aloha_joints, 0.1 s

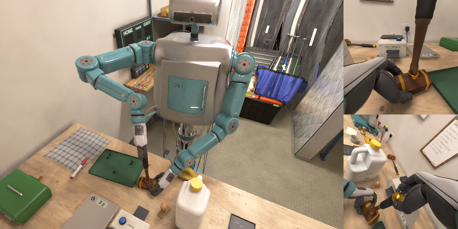R joints 91 42 -106 120 46 -61 74, 441 -111 1183, 0 0 -100, 94 33 0, 20, tips 13 30 123, 24 66 125, 6 66 125. L joints 19 1 -48 61 9 -20 63, 442 -83 932, 2 -67 -74, -100 -3 0, 49, tips 15 -13 124, 21 -77 125, 5 -78 125. Torso joints 552. Base. Camera 910 142 1829, -74 -20 -64, -27 96 1
[0.330, 0.018, -0.841, 1.071, 0.164, -0.347, 1.097, 0.51, 0.015, -0.013, 0.124, 0.021, -0.077, 0.125, 0.005, -0.078, 0.125, 1.588, 0.728, -1.846, 2.095, 0.794, -1.068, 1.286, 0.21, 0.013, 0.030, 0.123, 0.024, 0.066, 0.125, 0.006, 0.066, 0.125, 0.552, 0.000, 0.000, 0.000]

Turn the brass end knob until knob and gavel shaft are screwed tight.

[0.327, 0.016, -0.837, 1.066, 0.157, -0.345, 1.097, 0.36, 0.017, -0.049, 0.115, 0.021, -0.053, 0.120, 0.005, -0.064, 0.121, 1.588, 0.726, -1.845, 2.093, 0.794, -1.077, 1.297, 0.06, 0.019, 0.048, 0.117, 0.022, 0.056, 0.123, 0.006, 0.057, 0.121, 0.552, 0.000, 0.000, 0.000]
